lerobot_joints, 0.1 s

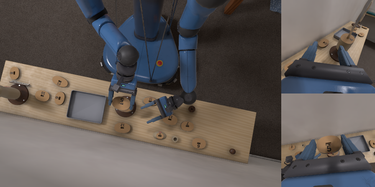R joints -46 -1 131 147 90 33, 458 1 335, 76 1 -64, 1 -100 0, 78. L joints 15 -8 85 76 -67 83, 477 118 125, 55 -78 -31, -82 -58 0, 65. Torso joints 743. Base. Camera 490 89 1389, -8 -2 -100, -21 98 0
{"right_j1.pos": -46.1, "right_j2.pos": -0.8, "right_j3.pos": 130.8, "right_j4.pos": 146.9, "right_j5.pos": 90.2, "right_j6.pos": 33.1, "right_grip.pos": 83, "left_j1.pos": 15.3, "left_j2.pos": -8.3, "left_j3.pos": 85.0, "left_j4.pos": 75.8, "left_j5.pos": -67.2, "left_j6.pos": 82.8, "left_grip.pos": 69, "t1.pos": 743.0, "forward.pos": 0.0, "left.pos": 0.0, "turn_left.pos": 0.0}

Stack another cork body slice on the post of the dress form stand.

{"right_j1.pos": -46.0, "right_j2.pos": -1.9, "right_j3.pos": 129.3, "right_j4.pos": 146.9, "right_j5.pos": 88.0, "right_j6.pos": 34.4, "right_grip.pos": 60, "left_j1.pos": 15.3, "left_j2.pos": -8.3, "left_j3.pos": 85.1, "left_j4.pos": 75.8, "left_j5.pos": -67.2, "left_j6.pos": 82.9, "left_grip.pos": 69, "t1.pos": 743.0, "forward.pos": 0.0, "left.pos": -0.2, "turn_left.pos": 0.0}
